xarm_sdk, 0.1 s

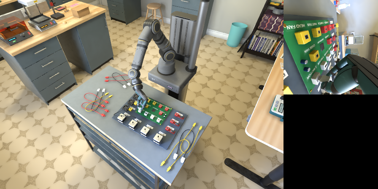R 510 96 910, 61 7 -79, -5 100 5, 7, tips 13 25 105, 13 50 106, 5 38 53. Base. Camera 1009 553 1758, -51 -45 -73, -62 78 -5
arm.set_servo_cartesian([510.3, 96.1, 910.1, 176.3, 38.0, -179.4])
arm.set_gripper_position(70)
arm.move_thumb(13.1, 24.6, 104.6)
arm.move_index(13.0, 49.8, 105.6)
arm.move_middle(5.4, 37.9, 52.9)
base.move(0.0, 0.0, 0.0)

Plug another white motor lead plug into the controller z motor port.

arm.set_servo_cartesian([510.9, 96.4, 907.9, 175.7, 38.0, -180.3])
arm.set_gripper_position(0)
arm.move_thumb(16.0, 45.7, 96.6)
arm.move_index(17.0, 30.8, 97.7)
arm.move_middle(5.4, 38.0, 52.9)
base.move(0.0, 0.1, 0.0)
